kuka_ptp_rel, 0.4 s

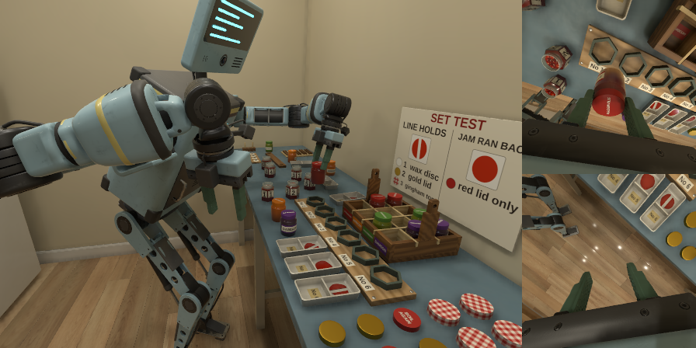R joints 140 83 -93 114 -72 98 130, 406 -407 225, 2 19 -98, 99 -10 0, 55. L joints 116 27 -74 87 101 -102 104, 516 102 182, -21 -17 -96, 65 -76 -1, 46. Torso joints 371. Base. Camera 631 -837 460, -32 89 -32, 94 33 -1

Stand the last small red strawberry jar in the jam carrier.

L: PTP_REL {A1 1.35, A2 -4.81, A3 0.02, A4 -12.28, A5 -2.83, A6 2.18, A7 8.52}
L: GRIP(36.2)
